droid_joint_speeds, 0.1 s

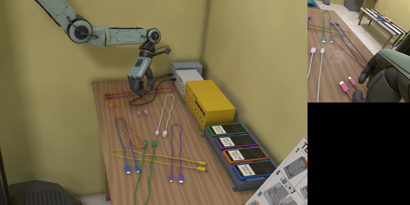R joints -8 30 55 -24 -112 159, 587 -43 78, 16 -18 -97, -87 -49 -6, 7, tips 22 38 129, 24 75 131, 8 52 89, -13 49 80. Torso joints 790. Base. Camera 123 -1372 830, 31 81 -49, 94 -33 5

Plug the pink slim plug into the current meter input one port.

[0.02, -0.11, -0.16, 0.10, 0.11, 0.20, 0.94, 0.000, 0.000, 0.000, 0.000, 0.000, 0.000, 0.000, 0.000, 0.000, 0.000, 0.000, 0.000, 0.000, 0.000, 0.000, 0.00]
